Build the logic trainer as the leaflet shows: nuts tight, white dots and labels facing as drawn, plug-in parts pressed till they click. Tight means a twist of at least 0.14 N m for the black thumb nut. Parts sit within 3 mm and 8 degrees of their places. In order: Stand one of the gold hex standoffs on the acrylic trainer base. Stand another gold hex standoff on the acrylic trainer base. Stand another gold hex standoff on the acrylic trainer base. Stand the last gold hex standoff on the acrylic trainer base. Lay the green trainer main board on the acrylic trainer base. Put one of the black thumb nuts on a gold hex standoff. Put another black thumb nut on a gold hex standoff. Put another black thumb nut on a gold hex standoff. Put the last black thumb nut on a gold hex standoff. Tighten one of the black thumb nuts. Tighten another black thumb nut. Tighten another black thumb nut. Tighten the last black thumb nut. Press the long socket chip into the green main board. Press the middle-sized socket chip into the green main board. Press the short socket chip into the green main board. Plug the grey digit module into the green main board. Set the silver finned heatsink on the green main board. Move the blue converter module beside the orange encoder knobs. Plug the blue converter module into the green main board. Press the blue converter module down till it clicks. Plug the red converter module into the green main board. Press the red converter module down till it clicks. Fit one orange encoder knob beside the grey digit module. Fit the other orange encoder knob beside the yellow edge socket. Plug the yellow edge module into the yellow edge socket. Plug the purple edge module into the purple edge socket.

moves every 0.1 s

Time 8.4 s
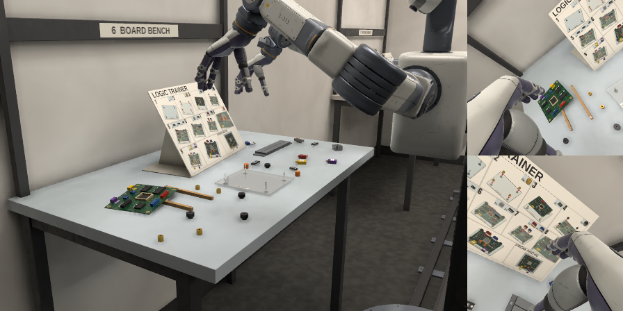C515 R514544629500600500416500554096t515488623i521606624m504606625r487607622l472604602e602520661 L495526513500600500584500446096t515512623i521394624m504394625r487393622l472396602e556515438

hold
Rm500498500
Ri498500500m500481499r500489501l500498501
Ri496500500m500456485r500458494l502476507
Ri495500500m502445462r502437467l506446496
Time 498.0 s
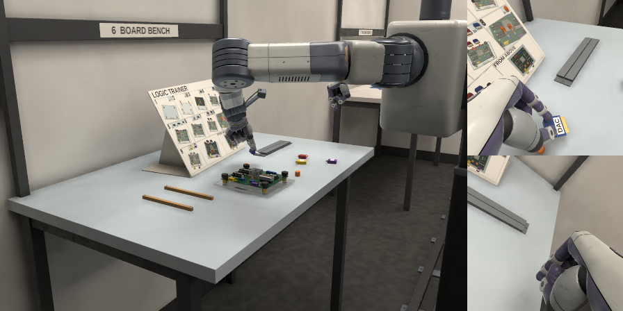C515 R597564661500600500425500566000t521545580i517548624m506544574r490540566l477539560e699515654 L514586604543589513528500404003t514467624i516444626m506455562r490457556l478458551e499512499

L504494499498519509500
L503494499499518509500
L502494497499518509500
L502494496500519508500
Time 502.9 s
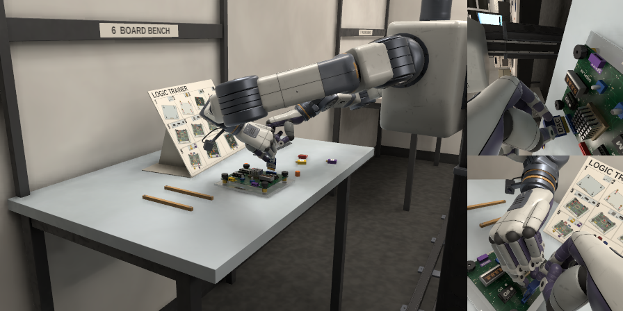C515 R528580566474594476405479521000t521545580i517548624m506544574r490540566l477539560e612548641 L525586562542574553420501560003t514467625i516444626m506455562r490457556l478458551e502530478

R501503500 L501502501499495499500
R501503501500498499500 L501502500499495499500
R501504500 L501503500499497499500
R501505501 L501504500
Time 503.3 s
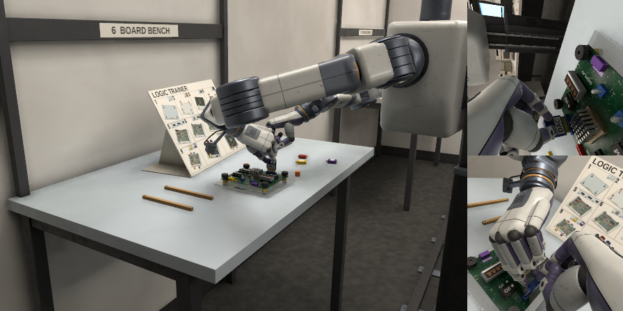C515 R528581566475594475404480519000t521545580i517548624m506544574r490540566l477539560e613548641 L525587562540574554417504556003t514467625i516444626m506455562r490457556l478458551e503530476

R500506500 L500504501
R500506500 L500504500
R500506500 L500503500t502488496
R500506500 Lt502486496i502514495
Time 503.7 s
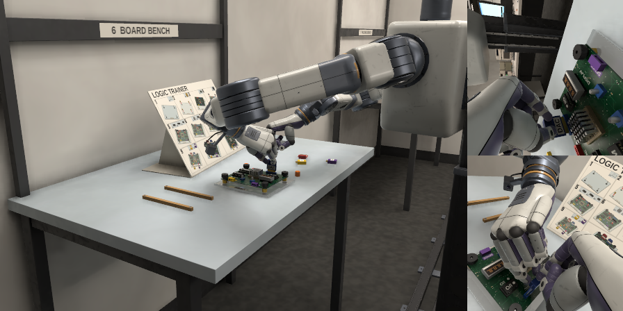C515 R528584566475594475404480519000t521545580i517548624m506544574r490540566l477539560e614550641 L525588562540574555417503556003t514467625i516444626m506455562r490457556l478458551e503531476

R500506501 L500503500t503484495i503516494
R500505500 Lt503482494i503518493
R500506500i500499500 L500504500t503480492i503520491
R500509500 L500505500t504478492i504522490
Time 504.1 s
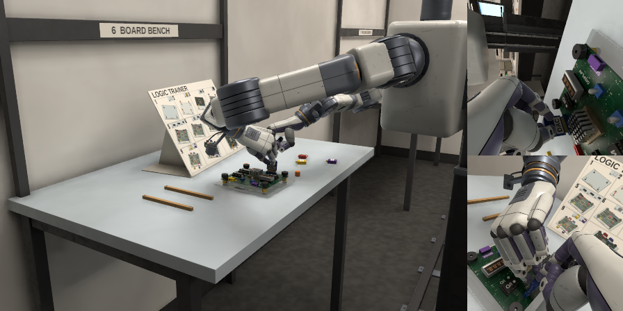C515 R528585566475594475404479519000t521545580i518544623m506544574r490540566l477539560e615551641 L525588562540574555417503556000t513462623i521454623m506455562r490457556l478458551e503531476

R500510500i500499500
R499511501i499505502 Li499510495
R499512501i499506502 L500502500t504504502i498492504m500501506r500502505l501502504
Lt504499500i499495502m500501512r500503510l501503508
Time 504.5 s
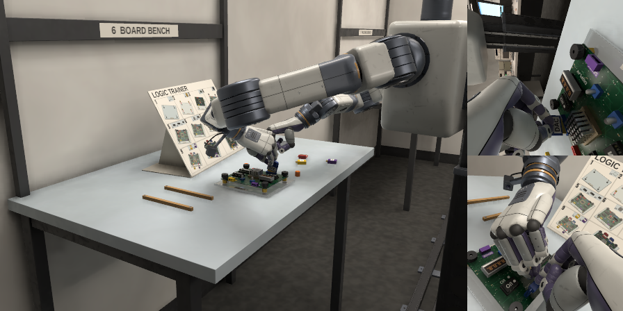C515 R528586567474593475404478519000t521544580i518541622m506544574r490540566l477539560e615551640 L526589562540574555417503556000t512463623i517451624m506456566r490458559l479459553e503531477

R499501500500500500500i499507503 L499501500t505491498i501504498m500501508r500502507l501502506
Ri498509503 Lt504482493i503515492m500499500r500499500l501500500
Ri498508503 Lt504481492i503515492m500500497r500500497
Ri499508503 Lt504482493m500500497r500500497
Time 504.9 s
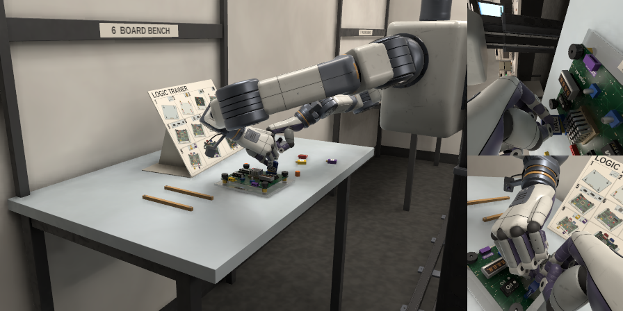C515 R528585566474593475404478519000t521544580i518544623m506544574r490540566l477539560e615552640 L525589562540574555417503556000t513462623i518453623m506456569r490459561l479460555e503532477

Li503512494m500500497r500500497l500500498
Lt503483493i502511494m500500497r500500498
Ri498509502 L500500500t503488495i502505497m500500499r500500499
Ri498509502 Lt502500499i500492501m500500504r500500502l500500502
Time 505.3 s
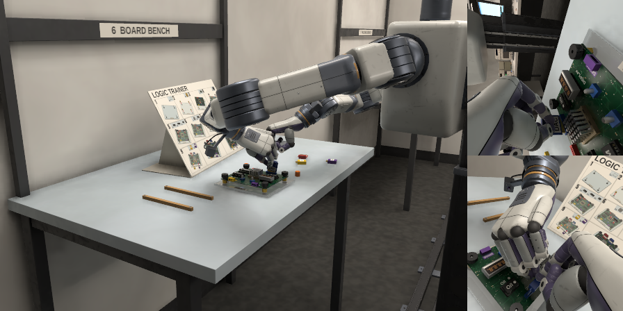C515 R528585566474593475404478519000t521544580i517547624m506544574r490540566l477539560e615552640 L525589562540574555417503556000t514462623i519452623m506456567r490459559l479460554e503531477

Ri498509502 Lt501511501i498481503m500500506r500502504l500501504
Ri498509502 Lt501513501i498480503m500500506r500501506l500501503
Lt500511501i497487502m500500504
R500502500 Lr500500502l500500502
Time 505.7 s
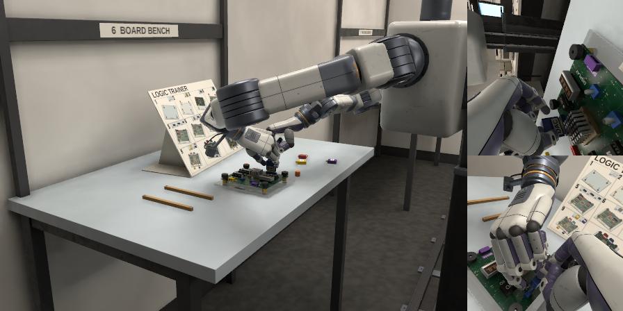C515 R528585567474593475404478519000t521544580i516552626m506544574r490540566l477539560e615552640 L525589562540574554417504556016t514475624i516432626m506456574r490460565l479461557e503531477

Lt500501500r500499501
Ri499503501 Lt500498500
hold
Ri500501500
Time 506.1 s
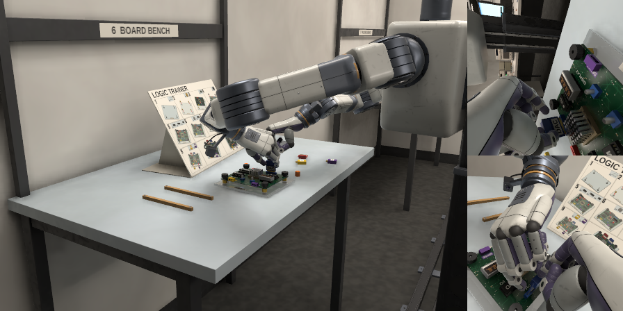C515 R528585566474593475404478519000t521544580i516554626m506544574r490540566l477539560e615552640 L525589562540574554417504556015t515474624i515432626m507456574r490460566l478461559e503531477

L499499500
Ri500499500 L498497498
Ri500498499 L497495497
L497494495
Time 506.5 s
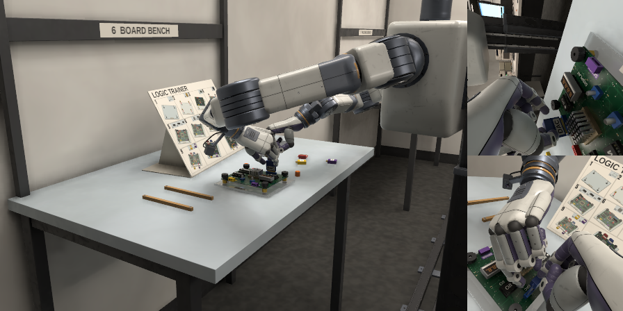C515 R528585567473593475404478519000t521544580i516552626m506544574r490540566l477539560e615552640 L525588561540574554417503556015t515474624i515432626m507456574r490460566l478461559e503531476

Ri501496499 L498496497
Ri500496499
L499500500
hold
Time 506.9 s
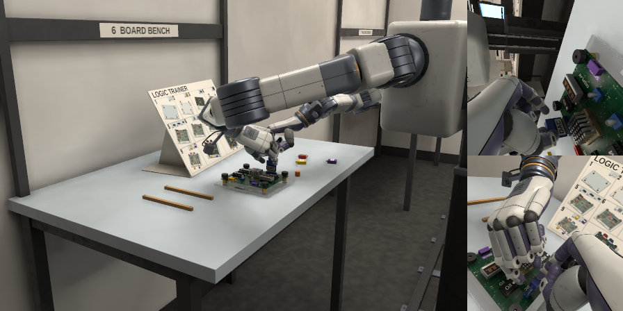C515 R528585567473593475404478519000t521544580i517550625m506544574r490540566l477539560e615552640 L524587561540574554417504556015t515473624i515432626m507456574r490460566l478461559e503530475

Ri501496499
hold
Ri501496499
Ri500498499
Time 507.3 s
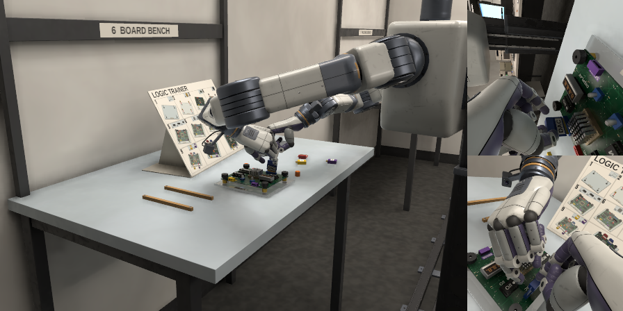C515 R528585567473593475404478519000t521544580i518547624m506544574r490540566l477539560e615552640 L524587561540574554417504556015t515473624i515432626m507456574r490460566l478461559e503530475

hold
hold
Ri500499500
hold
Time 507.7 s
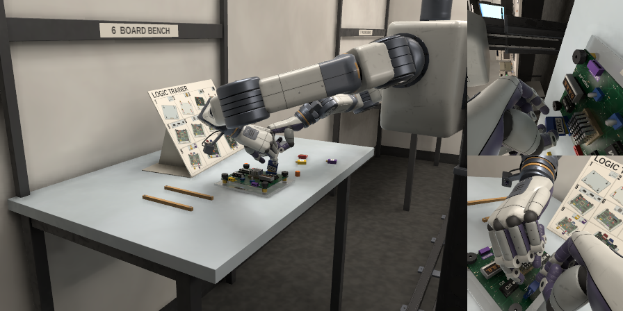C515 R528585567474593475404478519000t521544580i518545624m506544574r490540566l477539560e615552640 L524587561540574554417504556015t515473624i515432626m507456574r490460566l478461559e503530475

R500505500
R500506500i499502500 L500500500
R501508500
R500510500
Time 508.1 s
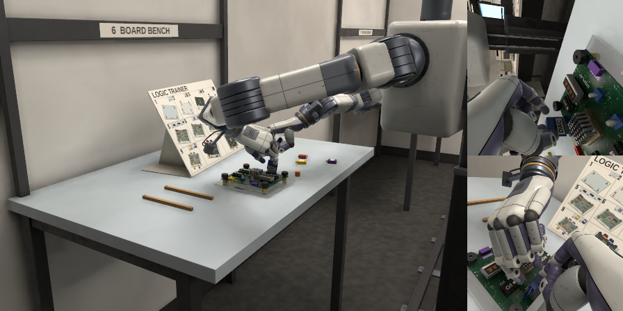C515 R528585566473593475404477519000t521544580i518545624m506544574r490540566l477539560e615552640 L524587561540574554417503556015t515473624i515432626m507456574r490460566l478461559e503530475

R500511500i500501500
R500513500i499504501
R501513500i500501500
R502513500i499501500
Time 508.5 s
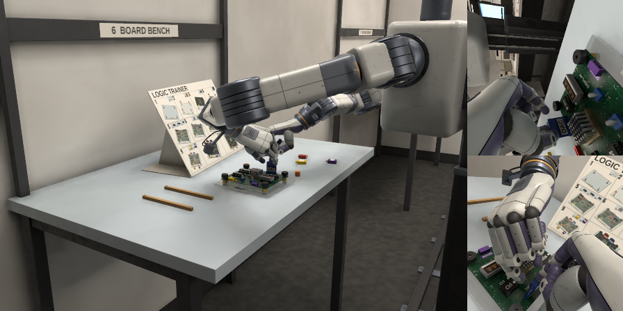C515 R527586567472593475405477519000t521544580i517547624m506544574r490540566l477539560e616553640 L524587561540574554417503556015t515473624i515432626m507456574r490460566l478461559e503530475

R502514500
R502516499i499502500
R501518499
R499501501500500500500
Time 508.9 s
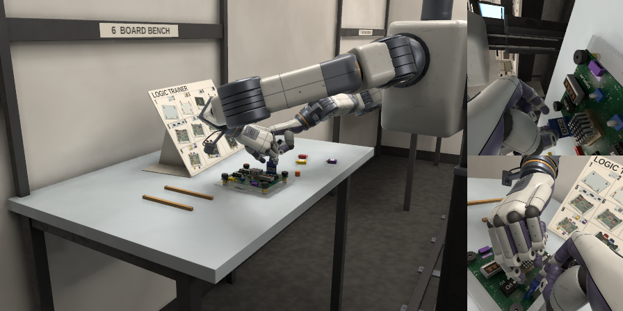C515 R527586566472593475405476519000t521544580i517547624m506544574r490540566l477539560e616553640 L524587561540574554417503556015t515473624i515432626m507456574r490460566l478461559e503530475

R499501501
Ri499502501
Ri500501501
Ri499503501
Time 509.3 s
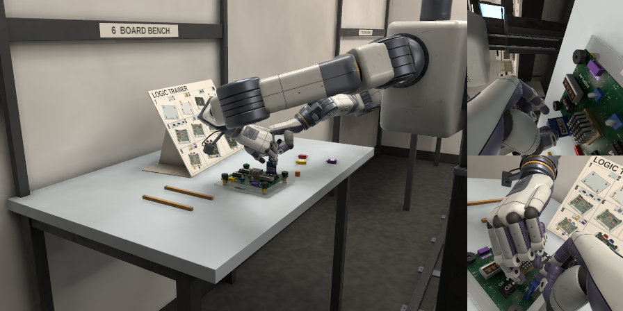C515 R527586567471593475405476519000t521544580i517547624m506544574r490540566l477539560e616554640 L524587561540574554417504556015t515473624i515432626m507456574r490460566l478461559e503530475

hold
R499501500
R499496500
R500492501
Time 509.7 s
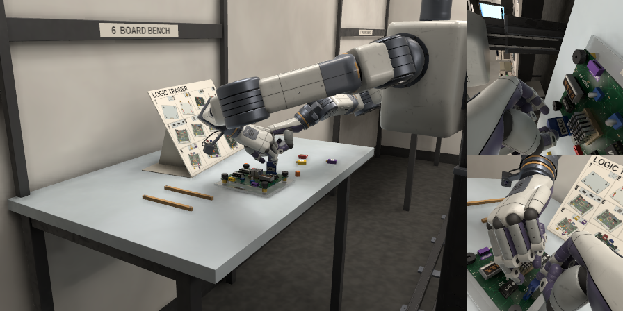C515 R527585567472593475405476519000t521544580i517549625m506544574r490540566l477539560e616553640 L524587561540574554417504556015t515473624i515432626m507456574r490460566l478461559e503530475

R500492500
Ri500499500
hold
hold
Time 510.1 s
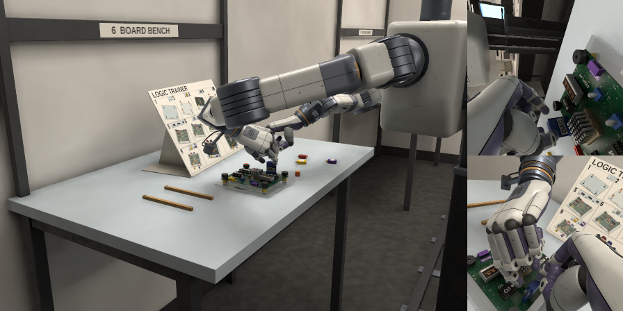C515 R527584567472593475405476519000t521544580i517547624m506544574r490540566l477539560e615552640 L524587561540574554417504556015t515473624i515432626m507456574r490460566l478461559e503530475

R500492501 L499498498
R499484502e496488505 L498496497
R499477503 L496494496
R499475503 L496493495
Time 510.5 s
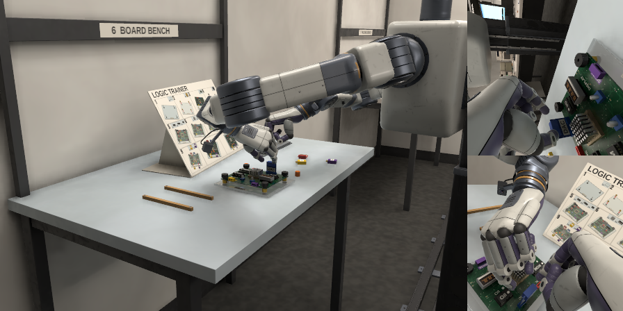C515 R527577568472593475405476519000t521544580i517547624m506544574r490540566l477539560e614549642 L523585559540574554417504556015t515473624i515432626m507456574r490460566l478461559e503530474

R499475503 L496494495
R499479502 L497495496
R500488501 L498497498
hold
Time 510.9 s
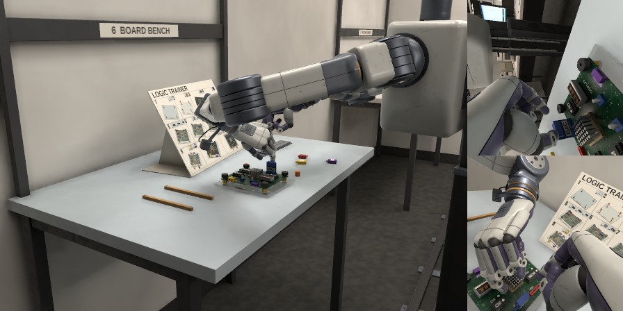C515 R527570568472593475405476519000t521544580i517547624m506544574r490540566l477539560e613545643 L522583558540574554417504556015t515473624i515432626m507456574r490460566l478461559e503529473

hold
L500500500
hold
R503500505 L502497502500499500500
R510499513500501499500 L505492507499498501500
R519498524501502498500e522493517 L508489512497494502500
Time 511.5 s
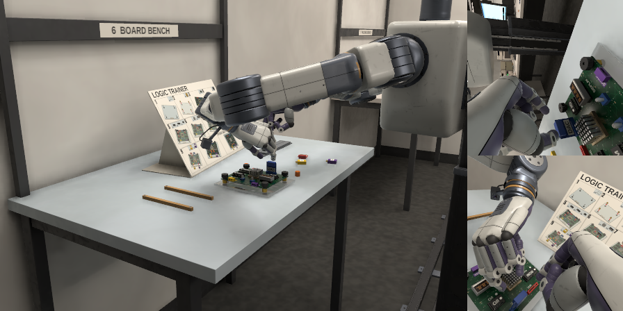C515 R528570570472593475405476519000t521544580i517547624m506544574r490540566l477539560e615544645 L523582559539574555416504555015t515473624i515432626m507456574r490460566l478461559e503528473

R528497535502504497500e531490522 L511491515495488503500
R533497542503506497500e538487525 L512495515494484503500
R535497545503508496500e541487523 L512497514493482503500
R535497545503509495500e542485521 L511498514493482503500
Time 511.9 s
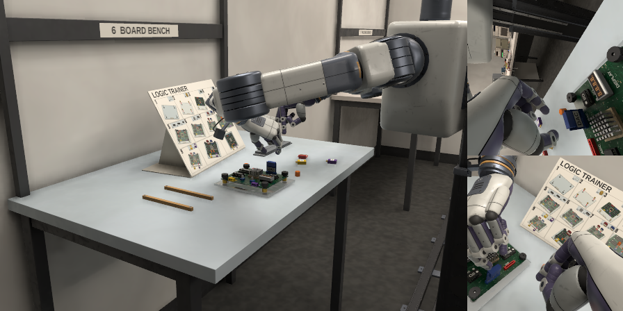C515 R540569587474595481406479526000t521544580i517547624m506544574r490540566l477539560e629540654 L527580565525580554407504537015t515473624i515432626m507456574r490460566l478461559e503527472

R535496545503509494500 L511498514492482503500
R535496545503508494500 L511498514492482502500
R536497546503509494500 L510498515492482501500
R535497545503509494500e546481510 L510499514492482501500
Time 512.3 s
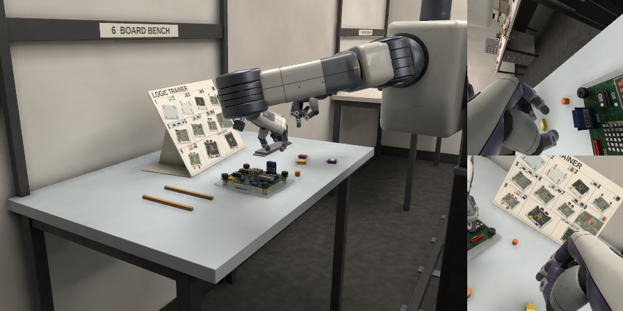C515 R555567606479597488408485537000t521544580i517547624m506544574r490540566l477539560e648534661 L530579571509587549401503512015t515473624i515432626m507456574r490460566l478461559e502525474

R535497545503510494500 L510499514492482501500
R534496545503510494500 L509499514492482500500e497493509
R535497545503509493500 L509499514492482499500e496491510
R535496546503509493500 L509499514492481499500
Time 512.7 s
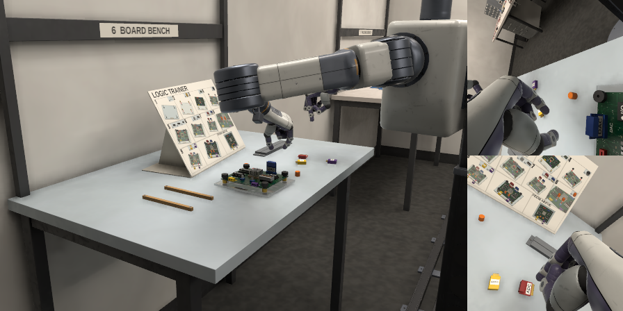C515 R569566625486599494413491549000t521544580i517547624m506544574r490540566l477539560e667526663 L533579576497592539401503486015t515473624i515432626m507456574r490460566l478461559e501522478

R535497546502509494500 L509500513492481498500
R535496545502509494500 L508499513492482498500
R535497545502509494500 L508500513492482497500
R533497545502508494500 L508499513493482497500
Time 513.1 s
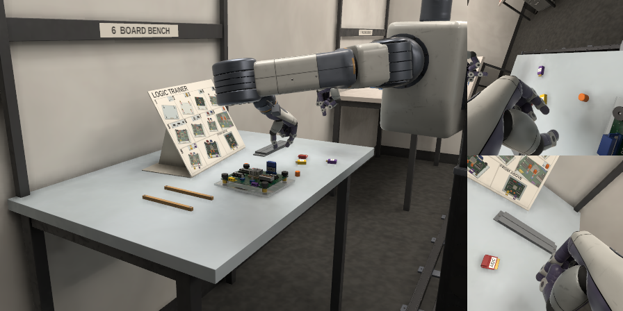C515 R584565643494600498419496559000t521544580i517547624m506544574r490540566l477539560e685521660 L537579581491596527408503461015t515473624i515432626m507456574r490460566l478461559e500520483

R533497544501507495500e535486486 L508500513493482496500
R529497538501506496500e530485488 L507500513493482496500
R524498530501504497500e524490489 L507500513493481495500
R515499520e514496493 L507500513493481495500
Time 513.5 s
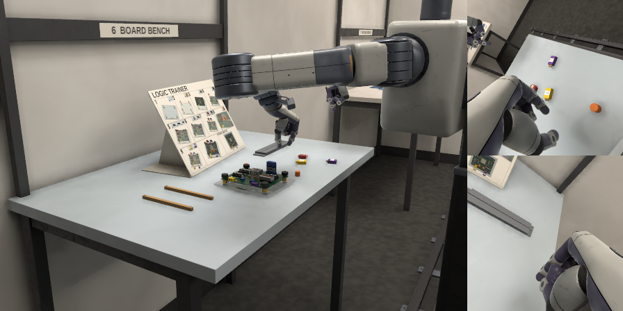C515 R596564659500600500425500566000t521544580i517547624m506544574r490540566l477539560e697516655 L540579586492599515422503438015t515473624i515432626m507456574r490460566l478461559e499518490

R506499509500501499500 L506499513494482495500
L506500512494482494500
L506500512495482494500
L506500512495482494500
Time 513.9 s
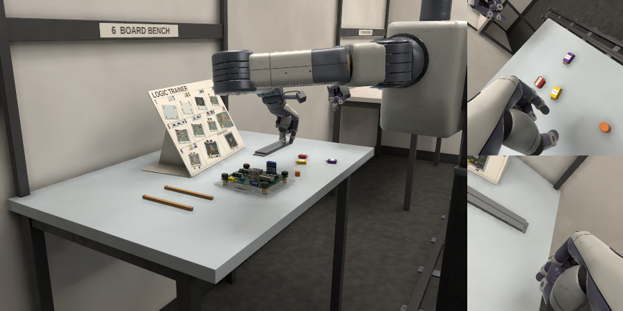C515 R597563662501600500425501566000t521544580i517547624m506544574r490540566l477539560e699515654 L542579591497600505440502420015t515473624i515432626m507456574r490460566l478461559e499517495

L507500512496482493500e500496511
L506500512496482493500
L506500512496481493500
L506500511497481492500
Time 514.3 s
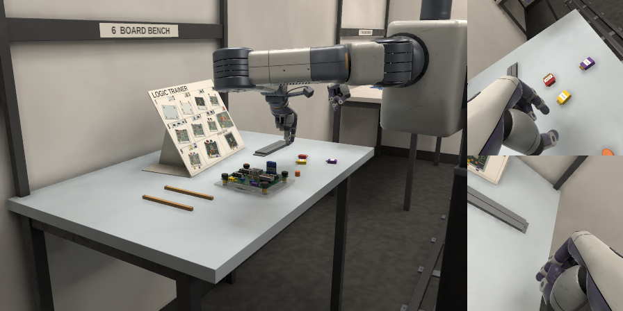C515 R597563662501600500425501566000t521544580i517547624m506544574r490540566l477539560e699515654 L545579596507600499463502407015t515473624i515432626m507456574r490460566l478461559e499516500

L506500511498482492500
L506500511498482492500
L505500511498482492500
L506500511499482492500
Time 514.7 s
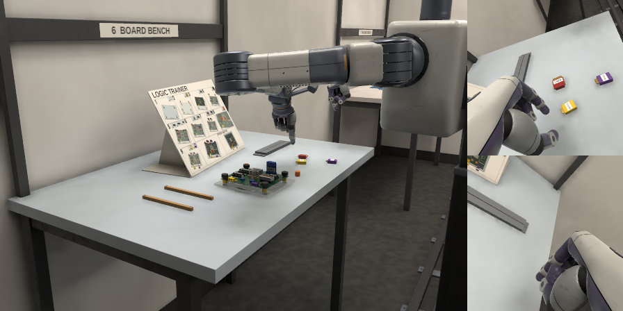C515 R597563662501600500425501566000t521544580i517547624m506544574r490540566l477539560e699515654 L548579600519598500488502401015t515473624i515432626m507456574r490460566l478461559e499518503

L506501511500482492500
L506500511500482492500
L506500511500482492500
L507500511501482492500e502512505
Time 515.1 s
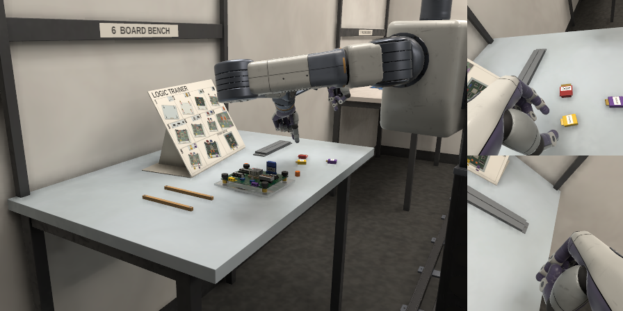C515 R597563662501600500425500566000t521544580i517547624m506544574r490540566l477539560e699515654 L551579605529595505514501401015t515473624i515432626m507456574r490460566l478461559e500523505

L507501510502481492500e503514505
L507501510503481492500
L507501510503482492500
L507502510503482492500
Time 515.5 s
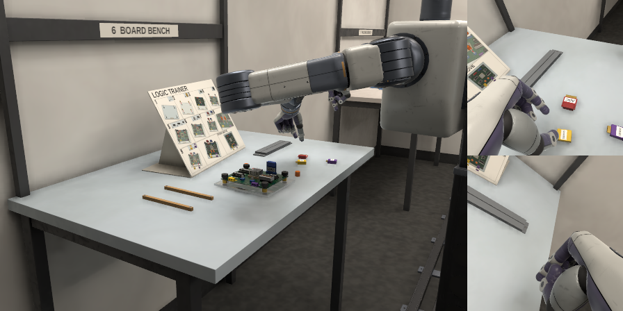C515 R597563662501600500425500566000t521544580i517547624m506544574r490540566l477539560e699515654 L554579610537591517539502408015t515473624i515432626m507456574r490460566l478461559e502530507

L507502511503482493500
L508502511504482493500
L508502511505482493500
L508503511505481493500
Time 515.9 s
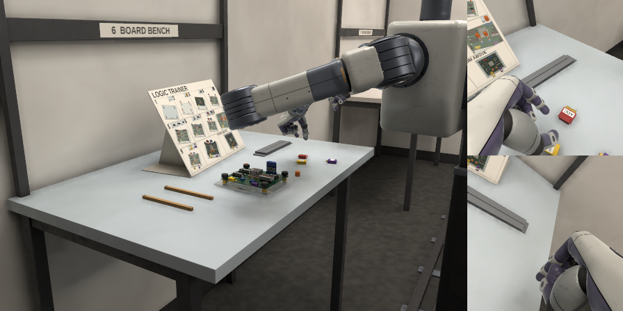C515 R597563662501600500425500566000t521544580i517547624m506544574r490540566l477539560e699515654 L557580615540586532561501421015t515473624i515432626m507456574r490460566l478461559e505540511

L509504511506481494500
L510505511506482495500e515525513
L509505511506482495500e516524514
L509507511506482495500e519526515
